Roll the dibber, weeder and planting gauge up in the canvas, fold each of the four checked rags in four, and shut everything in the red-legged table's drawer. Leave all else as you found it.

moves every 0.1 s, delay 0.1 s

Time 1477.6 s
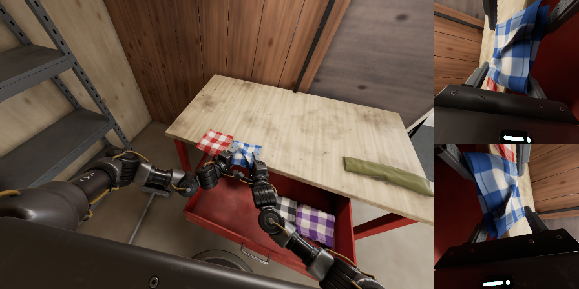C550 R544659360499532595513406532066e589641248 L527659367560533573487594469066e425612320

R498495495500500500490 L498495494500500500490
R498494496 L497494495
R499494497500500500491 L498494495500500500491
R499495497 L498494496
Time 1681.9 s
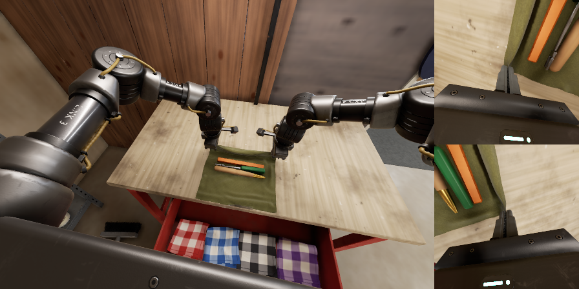C550 R565645358506595530518469593002e608548312 L501646370505595530481530407002e445548343

R497495486507500499500 L497495488508500499500
R497496486507500499500 L498496487508500499500
R498496486508500498500 L498497487508500498500
R498497486508500498500 L498498487508500498500
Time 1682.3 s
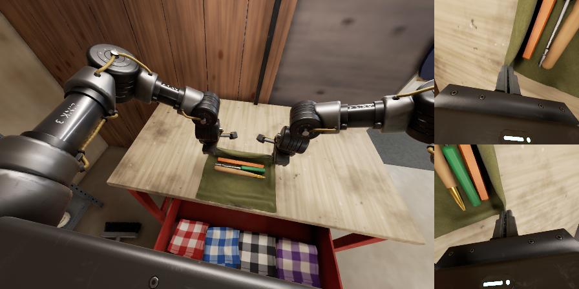C550 R564643352507591541517459589002e609547311 L500644365507591541482541411002e443548344

R497499486507500498500 L497499487507500499500
R497501485507500499500 L497500487507500499500
R497503486507500499500 L498502487507500499500
R497505486507500498500e489506505 L498504487507500499500
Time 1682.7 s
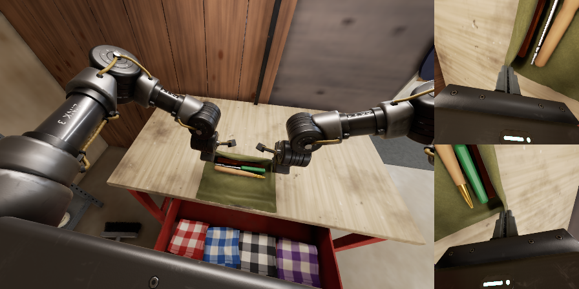C550 R563643346509586550516449585002e608549311 L499644359509586550483551415002e445549344

R497506486506500498500e485505507 L498505488507500499500
R497506486506500499500 L497506488507500499500
R498508487506500499500 L497507487506500499500
R498507489506500499500 L498505489506500499500e519506498
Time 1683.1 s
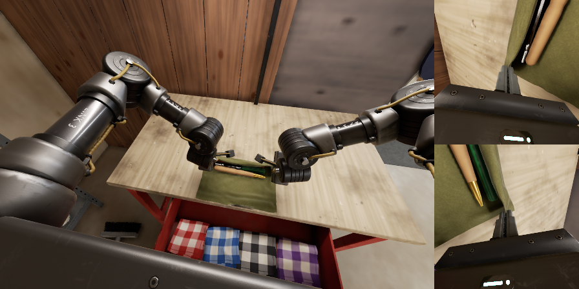C550 R562645340510581558515441580002e603552313 L498646354511581558484559421002e450552343

R498510488506500498500 L498508489506500499500
R498510488505500499500e473507509 L498508490505500499500e522507496
R497510490504500499500e467503509 L498508490504500500500e524505495
R498510491503500499500e468503508 L498508491504500500500e525504494
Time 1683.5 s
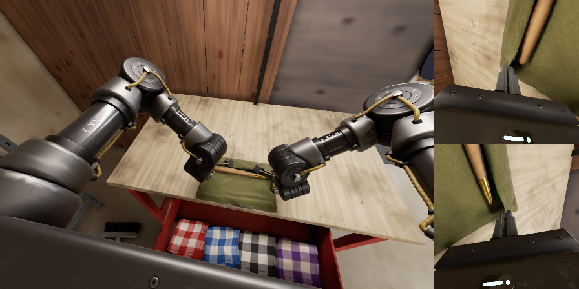C550 R561649336511577563514436575002e592555317 L497649350512577563484564425002e459555342

R499509492503500499500e473505506 L499507492e523504494
R500507494e479503504 L500505494502500500500e518502495
R500504497e485500503 L500503496e513498496
R500502499e492498501 L499502499e507497498
